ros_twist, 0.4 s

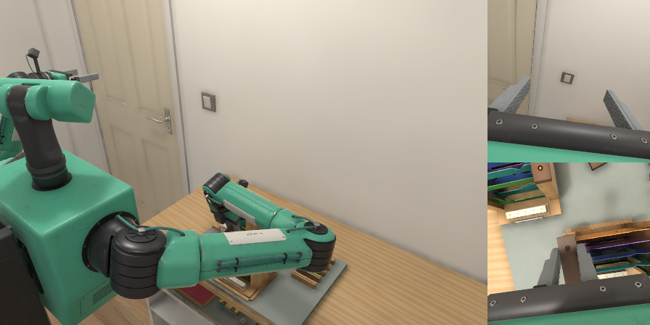R 540 -87 162, 31 0 -95, 1 -100 0, 25. L 420 456 626, 100 5 -7, 5 -100 6, 110. Base. Camera -220 -757 1009, 67 55 -50, 63 -78 -1

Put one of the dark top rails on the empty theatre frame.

right_twist: {linear: {x: 0.002, y: 0.001, z: -0.008}, angular: {x: -0.01, y: 0.00, z: 0.00}}
right_gripper: {position: 0.014}
left_twist: {linear: {x: 0.000, y: 0.000, z: 0.000}, angular: {x: 0.00, y: 0.00, z: 0.00}}
left_gripper: {position: 0.110}
cmd_vel: {linear: {x: 0.000, y: 0.000}, angular: {z: 0.000}}
